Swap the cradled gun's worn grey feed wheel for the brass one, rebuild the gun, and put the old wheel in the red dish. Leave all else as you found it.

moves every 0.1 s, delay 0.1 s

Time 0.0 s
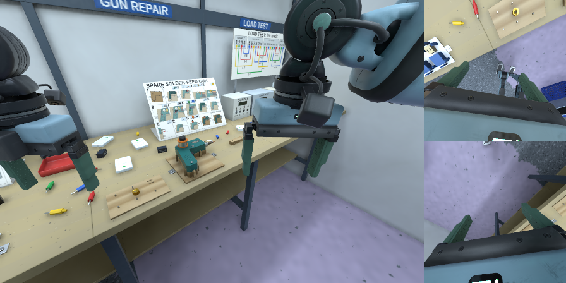C528 R531547308500600501400500504110e598512274 L431555305499600500600501496110e373522260 E502528

hold
R500498500e500503502 L500498500e500503502
R500492499e499507506 L500492499e501507507
R500485499e497505508 L500485499e502505509
R500479500e496499506 L500479500e503500509
R500474500e494494505 L500474500e505496509
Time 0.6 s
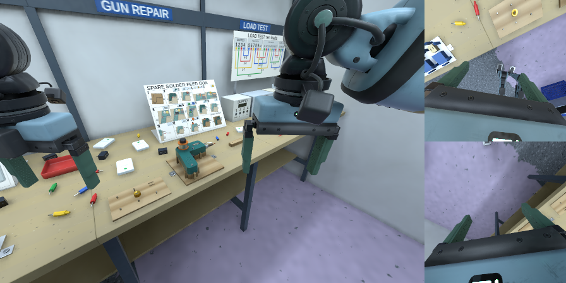C528 R532546309500600501400500504110e597519278 L431554306499600500600501496110e374529265 E502528

R500474499e494491504 L500474500e505491507
R500476500501500500500e495488502 L500476500e503485502
R500479500e496488501 L500479500e502482499
R500483500e497489501 L500484500501500500500e501483498
R500483500e496488501 L500482500e501482498
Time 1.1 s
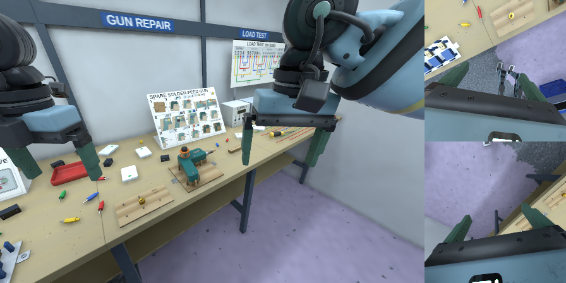C528 R532545312500600502400500504110e594524282 L431552309499600500600501496110e376532269 E502528

R499482500e496487500 L500482500e501481498
R500485500e497488500 L500484500e501484499
R500483500e498485499 L500483500e502483499
R500482500e498483498 L500482500e502482499
R500484500e498484498 L500485500e501483499
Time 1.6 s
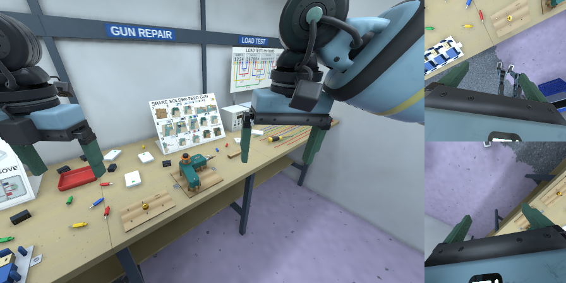C528 R532544314500600502400500504110e593526284 L431552312499600501600501496110e377532271 E502528

R500488501e499485498 L500487501499500500500e500483499
R500493501499500500500e500488498 L500492501e500487499
R500499501 L500499501e500494499
hold
hold
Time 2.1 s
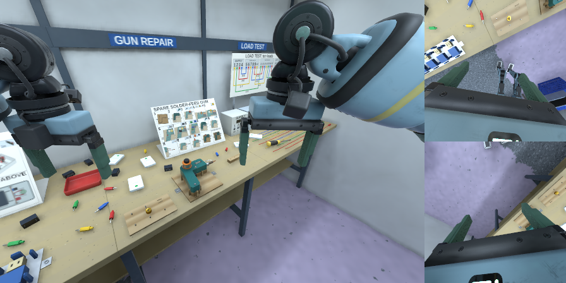C528 R532548317500600501400500504110e593528286 L431556314499600499600501496110e377534272 E502528

hold
hold
E499505
E497525
E494550
E492565
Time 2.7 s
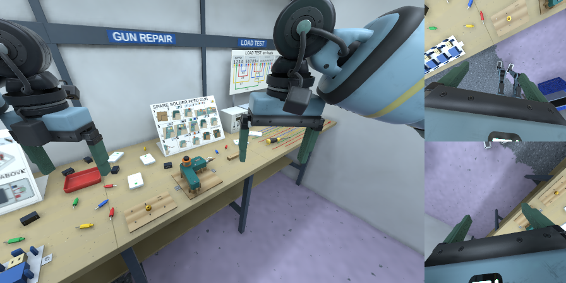C531 R531547317500600501400500504110e593527287 L431554314499600500600501496110e376532272 E502532

E492558
hold
hold
hold
hold
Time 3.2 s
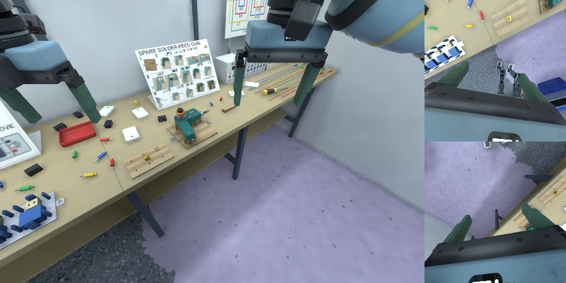C545 R528542320500600501400500501110e591522291 L428549314499600500600501500110e375527270 E500545

hold
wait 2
B501499501
B504497504
B509493509
B515489515
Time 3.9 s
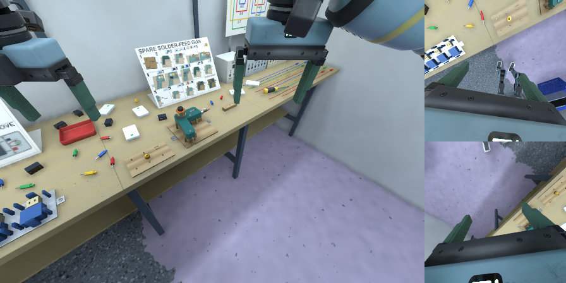C545 R528541320500600501400500500110e591522292 L428549314499600500600501500110e375527270 E500545

B521485520
B526481524
B530478528
B534475532
B538472536
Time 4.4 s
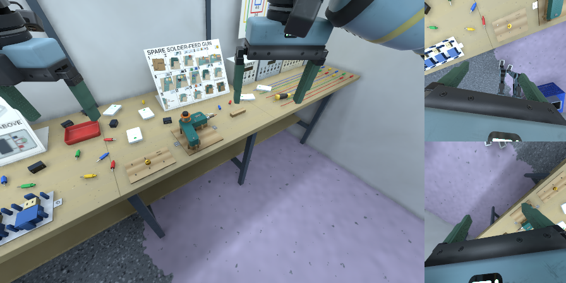C545 R528541320500600501400500501110e591522292 L428549314499600500600501500110e375527270 E500545

B542470539
B544469542
B547467544
B549466546
B550465547
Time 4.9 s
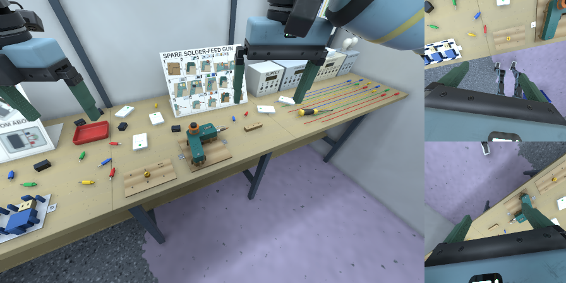C545 R528541320500600501400500500110e591522292 L428549314499600500600501500110e375527270 E500545

B550465547
B550465547
B550465547
B549466546
B546467544
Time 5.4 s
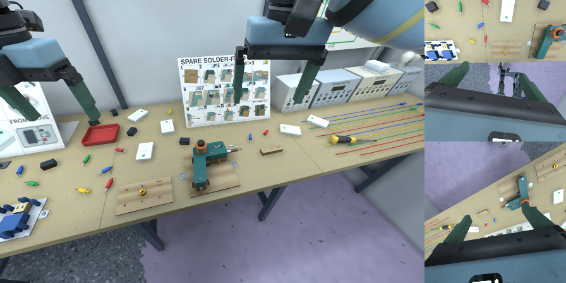C545 R528541320500600501400500500110e590522291 L428549314499600500600501500110e375527270 E500545

B544469541
B541471539
B538473536
B534475532
B529478528
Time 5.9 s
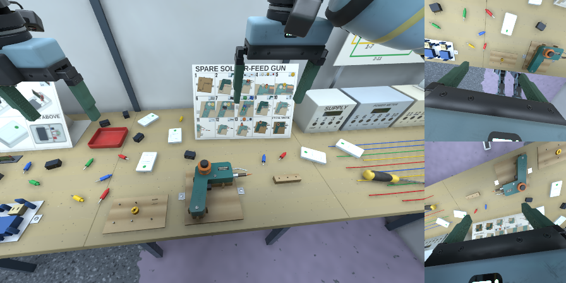C545 R528542320500600501400500500110e591522291 L428549314499600500600501500110e375527269 E500545

B525482524
B520486519
B515489514
B509493509
B504497504
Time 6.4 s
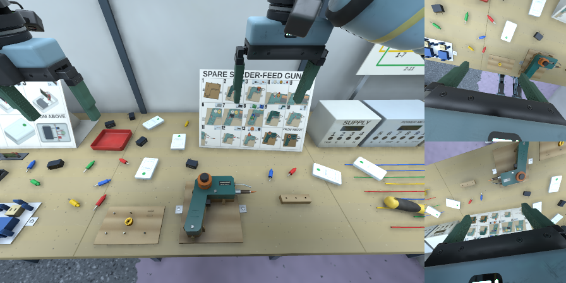C545 R528542320500600501400500500110e591522291 L428549314499600500600501500110e375527269 E500545

hold
hold
R500500500
hold
hold
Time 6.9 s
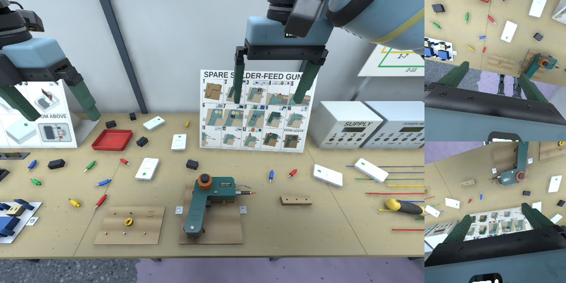C545 R528541320500600501400500501110e591522291 L428549314499600500600501500110e375527270 E500545

hold
R508500498500508500460e509494495
R518500497500517500460e521486487
R533499495500530500460e534480477
R545500492500542500469e541484472
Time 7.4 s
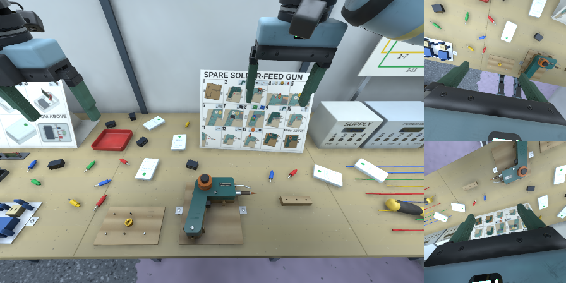C545 R536542319500600501404500526078e599516286 L428549314499600500600501500110e375527270 E500545

R552499491500549500500e543494471
R554500491500551500500e540500471
R554500491500551500500
R554500490500551500500
R554499490500551500500
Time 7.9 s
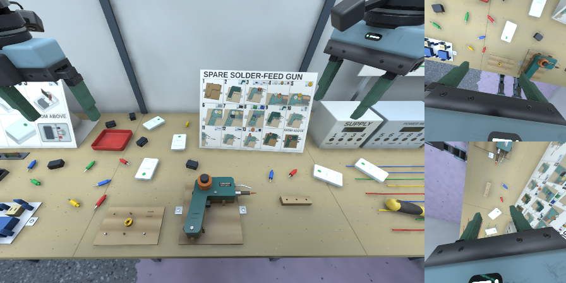C545 R563542314500600501457499590062e618516272 L428549314499600500600501500110e375527270 E500545

R555500490499552500500
R554500491500552500500e526507467
R554501491500551500500e523507467
R552503490500551500500e520510470
R549508491499551500500e517512473
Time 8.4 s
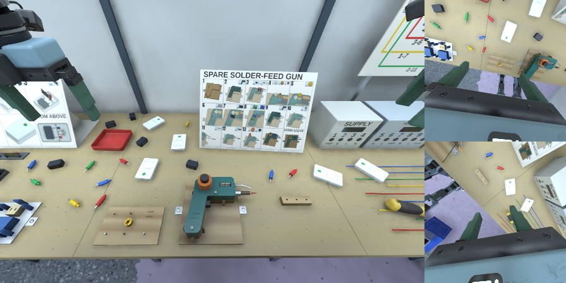C545 R595542308499600501561499580062e635522251 L428549314499600500600501500110e375527270 E500545

R543520493499552499500
R536533494499552499500
R531542495500551499500
R529545495500551500500
R528547495500551500500
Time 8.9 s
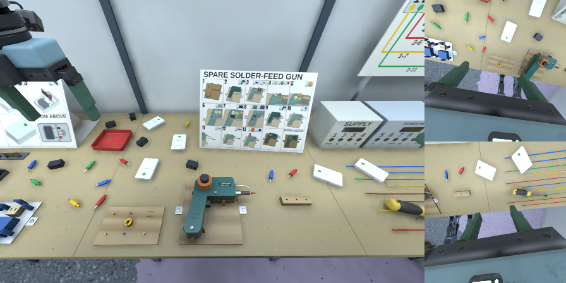C545 R615561304499600501600501493062e643533238 L428549314499600500600501500110e375527270 E500545

R528547495500552499500
R528547495500552499500
R528547495500551500500
R528547495500551500500
R527546495500551500500
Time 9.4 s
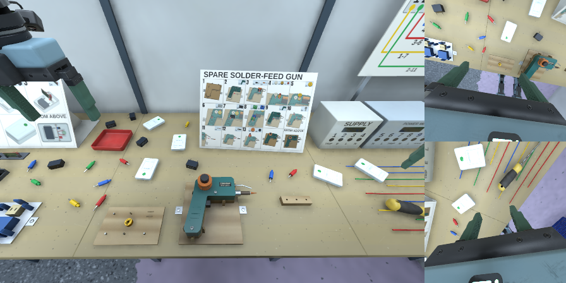C545 R631587302500600501549501413062e646542227 L428549314499600500600501500110e375527270 E500545

R527545495500550500500
R525541496501546499500
R519531496500534499500
R511520497500521500500
R505509499501510500500
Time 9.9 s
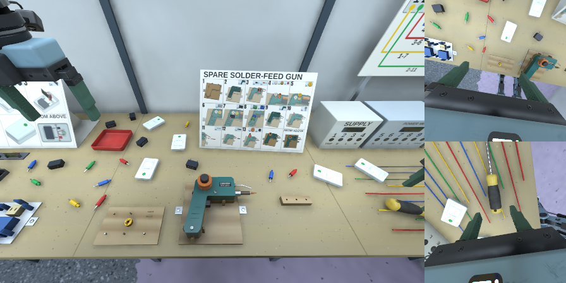C545 R642606300500600501478501402062e646545223 L428549314499600500600501500110e375527270 E500545

hold
hold
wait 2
R499504500500500500490
R498508500
R498515500
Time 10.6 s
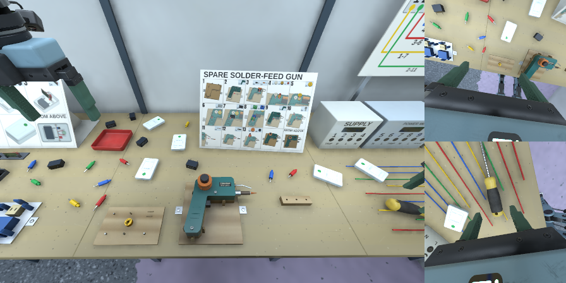C545 R642608300500600502475501403052e646545223 L428549314499600500600501500110e375527270 E500545

R497520500
R498520501500501500500
R499518501
R499516500
R499513499
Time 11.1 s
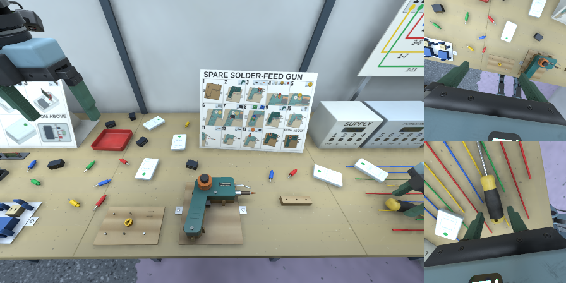C545 R641618300500600501475501403052e646546225 L428549314499600500600501500110e375527270 E500545

R500509500
R500505500
R500502500
hold
R500500500500500500460
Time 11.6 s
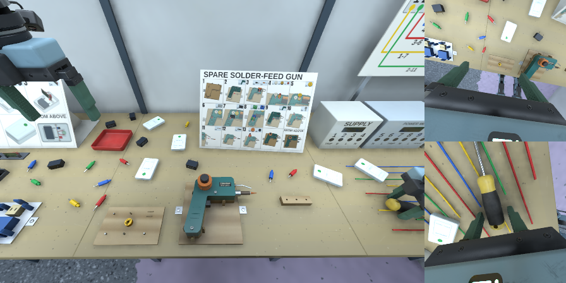C545 R641622300500600501475501403052e646546225 L428549314499600500600501500110e375527270 E500545

R500500500500500500460
R500500500500500500460
R500500500500500500467
hold
hold
R500495500 L509500501500500498460e502496501
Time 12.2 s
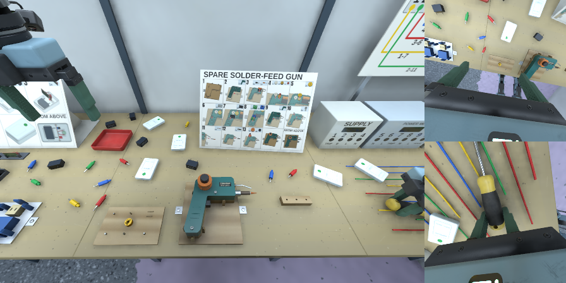C545 R641622300500600501475501403032e646546225 L428549314499600500600501500110e375527270 E500545

R499488500 L519500502500500495460e505489502
R496478500500498500500 L534500504499500491460e509485505
R492470500500496501500 L548499505499500488460e515491513
R481467499500491504500 L555500506499501487468e518499518
R470465498501486507500 L558500507499501486500e522501521
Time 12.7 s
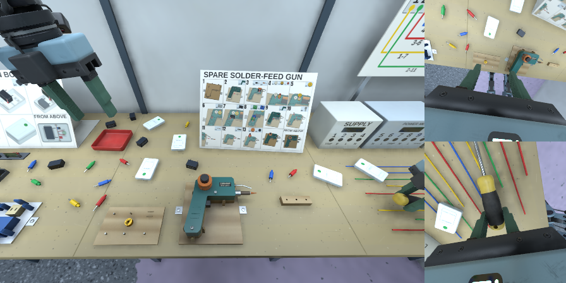C545 R637609300497600502482501402032e646545223 L449549316516599498599484499047e381523275 E500545

R461464498502483508500 L558501507499500485500e520504519
R456466497502482509500 L556505506499500484500
R452472497503481510500 L549517506499500484500
R449480497504481509500 L542529506499500485500
R445487497504481509500 L536538505500501485500
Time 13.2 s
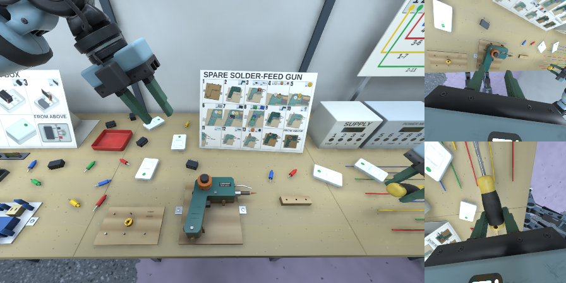C545 R612593298480598504516507402032e646543223 L477556319543590495590457500043e390530284 E500545

R443492496505481510500 L532543504500501485500
R442494496506481510500 L530544504499500485500
R443494496507481509500 L527541503500500486500
R443494496507482509500 L520532502500500489500
R442494496508482509500e496495521 L513520502500500493500e499514499
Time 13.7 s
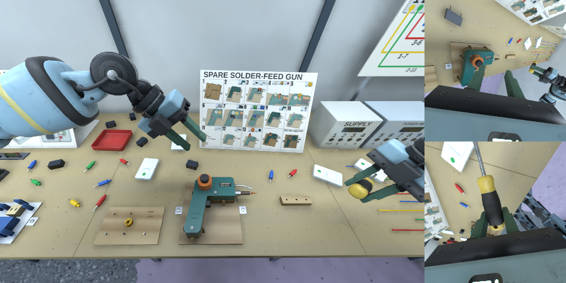C545 R581589296463593504548523415032e645543231 L493578321564577494577436500043e392549286 E500545

R442493497509482509500e495494523 L506509501e501507500
R443493497510483509500e493496526
R443495496510483509500e491495529 L500501500
R443496496511484509500
R442496497512484510500
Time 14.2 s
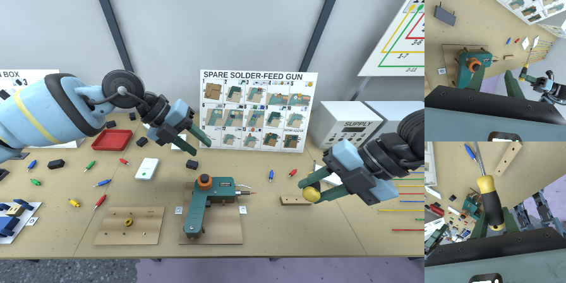C545 R549586294447585506567545441032e641540246 L494580321566575494575434499043e392550286 E500545

R442498497512484510500
R442498497512485509500
R442499496513485509500e475502540
R442499496514485509500e471501540
R443498497514486508500e467502540
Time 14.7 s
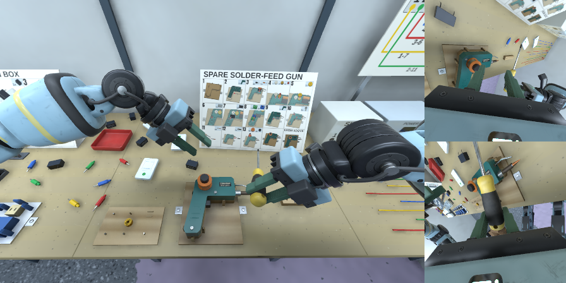C545 R518585292433574506571567476032e629540267 L494580321566575494575434499043e392550286 E500545

R445498497512489507500e466504538
R450499497509492506500e464505534
R463499498506496504500e472503524
R477500499
R489500500501500501500
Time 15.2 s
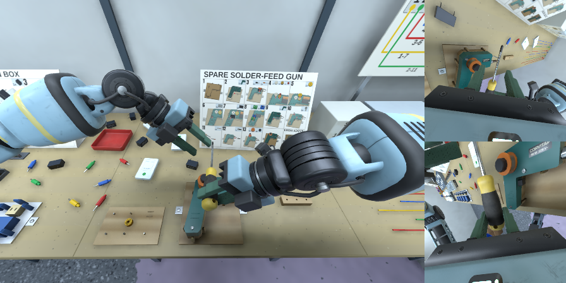C545 R495584290426567507567574495032e612542283 L494580321566575494575434499043e392551286 E500545

hold
hold
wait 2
R497497501
R494493501
R490488501
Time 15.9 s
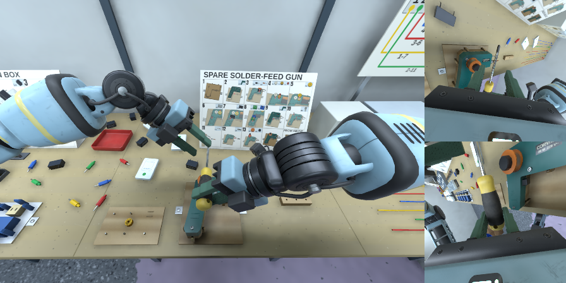C545 R493584291426567507567574495032e610542285 L494580321566575494575434499043e392551286 E500545

R489484501
R493482501
R499482501 L500500500499498500500
R508481501e507488494 L500500499495494500500
R515481502e515487489 L500499497490489500500
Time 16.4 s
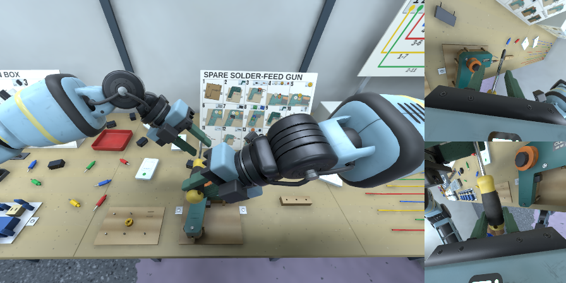C545 R490575291426567507567574495032e609536285 L494580321566575494575434502043e392551286 E500545

R520479505 L501499496485484501500
R524477509 L500500495481479502500
R525478513 L501500495479477502500
R523480516 L502499495479477502500
R522482520 L502498496479477502500
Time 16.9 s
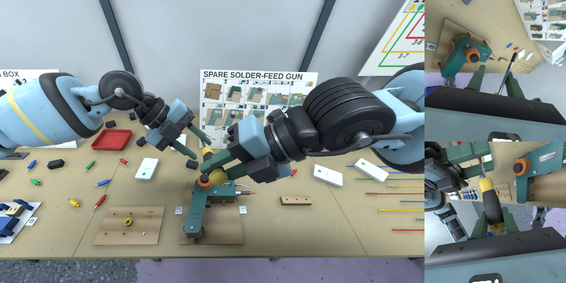C545 R502563295426567506566575496032e619533277 L495579319566575494567444549044e391548286 E500545

R521484524 L501499496479477502500e498490499
R519486527 L501498496479476502500
R516487529 L502497496479476502500
R514490531 L502498496479478501500
R511493531 L503498497481479501500
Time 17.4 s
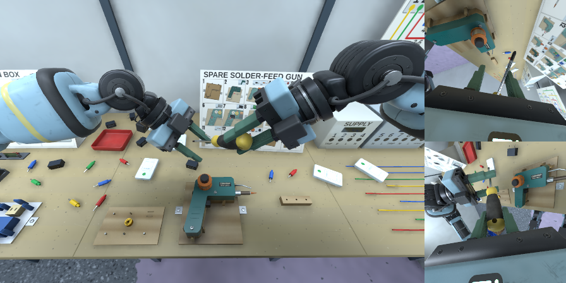C545 R512555307426567505566575496032e622535275 L496578317566575495537474589044e391544286 E500545

R507496525 L502498498485484501500
R504498518 L501498498490490501500
R502499510
L500500498499499500500
L500501498
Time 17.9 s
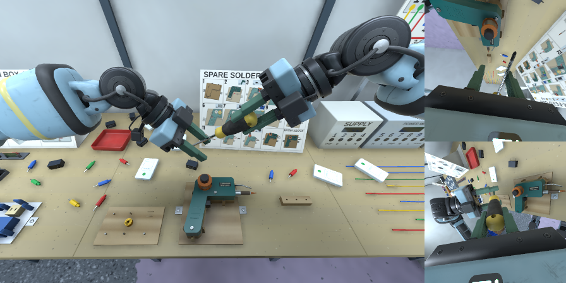C545 R514553316425566504566575496031e620535276 L497577317566575494516493598044e391542286 E500545

hold
hold
R502501508 L500500498496497501500
R502501513 L501500498493494501500
R502501517e496496503 L501499498492492501500
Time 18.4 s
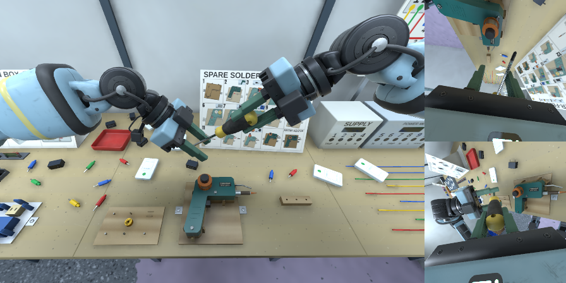C545 R515553318425566504566575496031e619536277 L497577317566575494511498599044e392542287 E500545

R502500517e497495502 L501499498492491500500
R502500512 L501499498494494500500
R501501505 L500499498
R502502499 L497497498
R505504494 L494493499500501500494
